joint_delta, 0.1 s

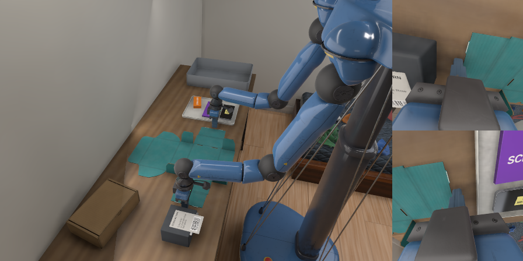R joints 10 12 77 0 -89 -10, 504 -294 19, 0 0 -100, 0 -100 0, 0. L joints 9 13 76 0 -89 -8, 507 280 20, 0 0 -100, 0 -100 0, 0. Torso joints 747. Base. Camera 277 969 1004, 20 -75 -63, -96 -26 1

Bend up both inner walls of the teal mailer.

R493500488500513507501 L493499488500513507500 B500500500
